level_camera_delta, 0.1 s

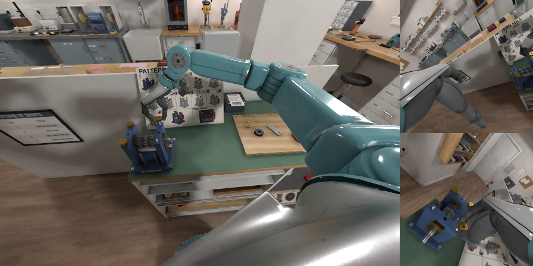R -156 331 376, 0 100 0, -99 0 -12, 17, tips 14 28 125, 24 60 125, 7 61 126. L -375 61 111, 0 100 0, 50 0 -87, 96, tips 15 12 123, 21 -106 124, 4 -106 125. Base. Head -30 48. Camera 1384, 0 74 67, 100 0 0

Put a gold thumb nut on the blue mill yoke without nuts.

R498502499500500500485t503524492i498490497m499489495
